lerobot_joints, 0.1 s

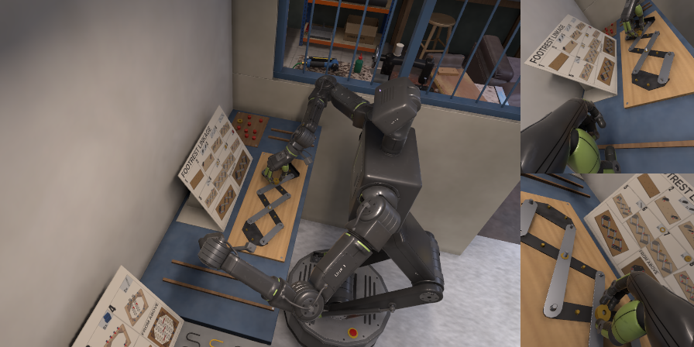R joints 84 53 -103 135 40 -62 67, 381 -117 844, 0 0 -100, 89 46 0, 19, tips 15 29 124, 23 64 125, 6 63 124, -10 43 56, -22 42 51. L joints 43 46 -11 85 -97 101 129, 490 339 920, 0 0 -100, -38 93 0, 18, tips 17 -24 106, 17 -70 108, 6 -43 74, -10 -40 66, -21 -39 60. Torso joints 364. Base. Camera 270 936 1950, 12 -69 -71, -98 -21 4
{"right_j1.pos": 83.6, "right_j2.pos": 53.4, "right_j3.pos": -102.9, "right_j4.pos": 135.1, "right_j5.pos": 40.1, "right_j6.pos": -62.2, "right_j7.pos": 67.3, "right_grip.pos": 20, "right_thumb_x.pos": 15.2, "right_thumb_y.pos": 29.1, "right_thumb_z.pos": 124.2, "right_index_x.pos": 23.4, "right_index_y.pos": 64.2, "right_index_z.pos": 124.8, "right_middle_x.pos": 5.7, "right_middle_y.pos": 62.8, "right_middle_z.pos": 124.3, "right_ring_x.pos": -10.3, "right_ring_y.pos": 43.0, "right_ring_z.pos": 56.0, "right_little_x.pos": -21.9, "right_little_y.pos": 41.8, "right_little_z.pos": 50.9, "left_j1.pos": 43.4, "left_j2.pos": 46.4, "left_j3.pos": -11.4, "left_j4.pos": 84.7, "left_j5.pos": -97.0, "left_j6.pos": 100.8, "left_j7.pos": 129.2, "left_grip.pos": 18, "left_thumb_x.pos": 16.6, "left_thumb_y.pos": -24.1, "left_thumb_z.pos": 106.3, "left_index_x.pos": 16.8, "left_index_y.pos": -70.5, "left_index_z.pos": 107.6, "left_middle_x.pos": 6.4, "left_middle_y.pos": -43.1, "left_middle_z.pos": 73.9, "left_ring_x.pos": -9.9, "left_ring_y.pos": -40.0, "left_ring_z.pos": 65.9, "left_little_x.pos": -21.2, "left_little_y.pos": -38.8, "left_little_z.pos": 59.8, "t1.pos": 364.4, "forward.pos": 0.0, "left.pos": 0.0, "turn_left.pos": 0.0}

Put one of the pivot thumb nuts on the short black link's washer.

{"right_j1.pos": 82.8, "right_j2.pos": 52.2, "right_j3.pos": -102.1, "right_j4.pos": 135.7, "right_j5.pos": 38.7, "right_j6.pos": -66.0, "right_j7.pos": 71.9, "right_grip.pos": 5, "right_thumb_x.pos": 16.4, "right_thumb_y.pos": 45.5, "right_thumb_z.pos": 119.0, "right_index_x.pos": 22.3, "right_index_y.pos": 57.4, "right_index_z.pos": 122.8, "right_middle_x.pos": 5.6, "right_middle_y.pos": 54.9, "right_middle_z.pos": 121.2, "right_ring_x.pos": -10.7, "right_ring_y.pos": 42.5, "right_ring_z.pos": 55.7, "right_little_x.pos": -21.1, "right_little_y.pos": 41.0, "right_little_z.pos": 51.6, "left_j1.pos": 43.4, "left_j2.pos": 46.4, "left_j3.pos": -11.4, "left_j4.pos": 84.6, "left_j5.pos": -97.0, "left_j6.pos": 100.8, "left_j7.pos": 129.2, "left_grip.pos": 19, "left_thumb_x.pos": 16.4, "left_thumb_y.pos": -23.3, "left_thumb_z.pos": 106.0, "left_index_x.pos": 16.7, "left_index_y.pos": -71.0, "left_index_z.pos": 107.7, "left_middle_x.pos": 6.4, "left_middle_y.pos": -43.1, "left_middle_z.pos": 74.0, "left_ring_x.pos": -10.0, "left_ring_y.pos": -40.4, "left_ring_z.pos": 65.4, "left_little_x.pos": -20.9, "left_little_y.pos": -38.7, "left_little_z.pos": 59.8, "t1.pos": 364.4, "forward.pos": 0.0, "left.pos": 0.0, "turn_left.pos": 0.0}
